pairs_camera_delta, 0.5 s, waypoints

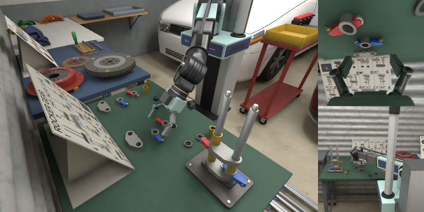R -6 72 640, -52 82 26, 48 52 -71, 92. Camera 1264, -2 -80 -60

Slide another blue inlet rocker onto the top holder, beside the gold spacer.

position x=-4 y=+37 z=+31 rotation rx=+0.0 ry=+1.2 rz=+1.1
